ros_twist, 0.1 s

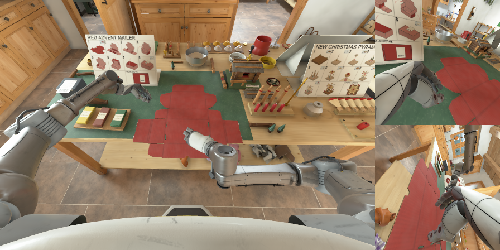R 475 -48 823, 63 -15 -76, 39 91 15, 69, tips 12 9 134, 25 93 136, 6 94 135, -11 94 131. L 742 231 822, -27 -69 -67, -96 20 18, 10, tips 16 -37 134, 25 -63 135, 6 -64 135, -11 -64 131. Base. Head 0 54. Camera 128 1 1428, 58 0 -82, 0 -100 0

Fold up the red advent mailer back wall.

right_twist: {linear: {x: -0.079, y: 0.094, z: 0.004}, angular: {x: -0.12, y: -0.34, z: 0.55}}
right_gripper: {position: 0.069}
right_thumb: {thumb_x: 0.000, thumb_y: 0.000, thumb_z: 0.000}
right_index: {index_x: 0.000, index_y: 0.000, index_z: 0.000}
right_middle: {middle_x: 0.000, middle_y: 0.000, middle_z: 0.000}
right_ring: {ring_x: 0.000, ring_y: 0.000, ring_z: 0.000}
left_twist: {linear: {x: 0.000, y: 0.000, z: 0.000}, angular: {x: 0.00, y: 0.00, z: 0.00}}
left_gripper: {position: 0.010}
left_thumb: {thumb_x: 0.000, thumb_y: 0.000, thumb_z: 0.000}
left_index: {index_x: 0.000, index_y: 0.000, index_z: 0.000}
left_middle: {middle_x: 0.000, middle_y: 0.000, middle_z: 0.000}
left_ring: {ring_x: 0.000, ring_y: 0.000, ring_z: 0.000}
cmd_vel: {linear: {x: 0.000, y: 0.000}, angular: {z: 0.00}}
head: {pan: 0.00, tilt: 0.00}
